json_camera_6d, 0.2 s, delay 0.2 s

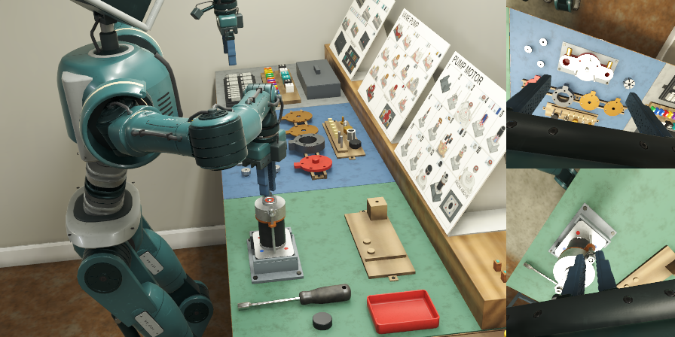R 32 42 1434, 8 89 45, 53 -42 74, 16. L -67 -325 1868, 8 89 45, -15 -43 89, 110. Base. Camera 845, -8 -89 -45
{"right": {"position": [0.032, 0.042, 1.434], "rotation": [-0.844, -0.179, 0.506, 0.531, -0.415, 0.739], "gripper": 0.016}, "left": {"position": [-0.067, -0.325, 1.868], "rotation": [-0.985, 0.138, -0.104, -0.155, -0.433, 0.888], "gripper": 0.110}, "base": [0.000, 0.000, 0.000]}

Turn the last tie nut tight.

{"right": {"position": [0.032, 0.042, 1.434], "rotation": [-0.919, 0.232, -0.319, -0.388, -0.386, 0.837], "gripper": 0.016}, "left": {"position": [-0.067, -0.325, 1.868], "rotation": [-0.985, 0.138, -0.104, -0.154, -0.434, 0.888], "gripper": 0.110}, "base": [0.000, 0.000, 0.000]}
